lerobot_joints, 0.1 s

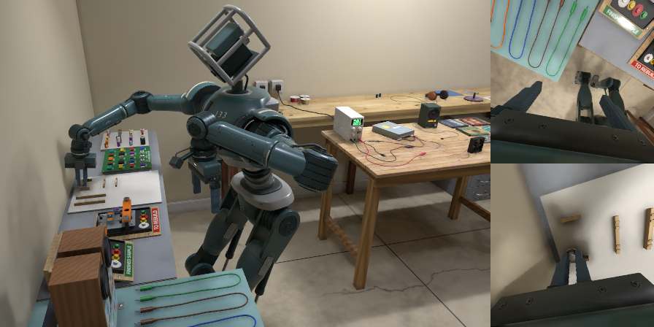R joints 80 58 -93 81 -98 74 -50, 529 -389 37, 11 -4 -99, -96 26 -12, 13. L joints 127 79 -104 136 -68 101 -121, 284 289 232, -1 0 -100, 0 -100 0, 110. Torso joints 379. Base. Camera 647 1144 755, -45 -79 -41, -87 49 0
{"right_j1.pos": 80.5, "right_j2.pos": 58.0, "right_j3.pos": -92.5, "right_j4.pos": 81.3, "right_j5.pos": -98.0, "right_j6.pos": 73.8, "right_j7.pos": -49.9, "right_grip.pos": 12, "left_j1.pos": 127.3, "left_j2.pos": 79.0, "left_j3.pos": -103.8, "left_j4.pos": 136.3, "left_j5.pos": -68.2, "left_j6.pos": 100.7, "left_j7.pos": -121.4, "left_grip.pos": 100, "t1.pos": 379.2, "forward.pos": 0.0, "left.pos": 0.0, "turn_left.pos": 0.0}

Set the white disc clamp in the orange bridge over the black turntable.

{"right_j1.pos": 82.3, "right_j2.pos": 58.0, "right_j3.pos": -91.7, "right_j4.pos": 84.4, "right_j5.pos": -97.7, "right_j6.pos": 76.9, "right_j7.pos": -47.2, "right_grip.pos": 8, "left_j1.pos": 127.3, "left_j2.pos": 79.0, "left_j3.pos": -103.9, "left_j4.pos": 136.3, "left_j5.pos": -68.2, "left_j6.pos": 100.7, "left_j7.pos": -121.5, "left_grip.pos": 100, "t1.pos": 379.2, "forward.pos": -0.1, "left.pos": 0.1, "turn_left.pos": 0.0}
